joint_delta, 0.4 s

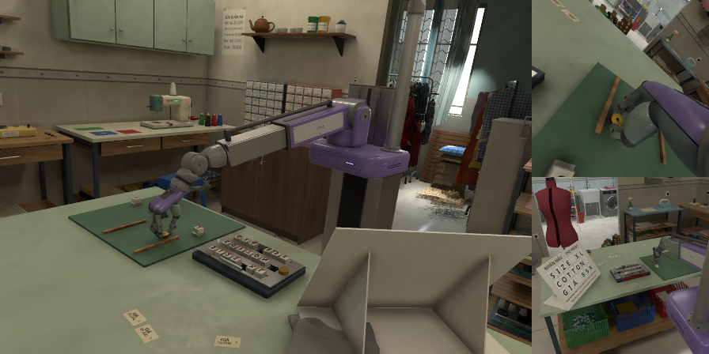R joints 7 77 218 7 -41 -11, 837 -68 30, 0 0 -100, 100 0 0, 18, tips 15 31 121, 24 63 123, 6 64 122, -8 30 73, -16 30 63. Torso joints 668. Base. Camera 1354 862 518, -68 -68 -27, -72 69 8

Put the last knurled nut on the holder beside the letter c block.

R500533491496467506485t501511496i499495499m500494498r500498494l500500496 B500500500
